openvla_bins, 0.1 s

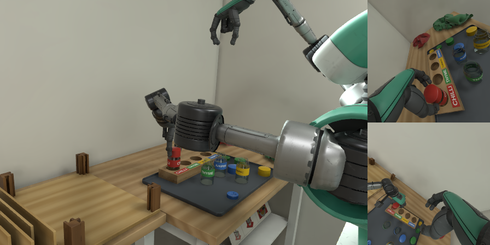R 134 -268 958, -4 97 24, -79 -18 59, 45, tips 15 17 124, 24 77 126, 6 77 126, -10 40 66, -21 39 59. L -36 98 1046, -5 97 23, -40 19 -89, 53, tips 17 -12 125, 24 -80 125, 6 -80 125, -10 -40 61, -22 -40 55. Base. Camera 449, 5 -97 -24

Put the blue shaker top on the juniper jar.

128 128 128 128 128 128 128 128 128 128 128 128 128 128 128 128 128 128 128 128 128 128 128 120 125 128 126 128 138 128 128 128 128 128 128 128 128 128 128 128 129 128 129 130 128 128 128
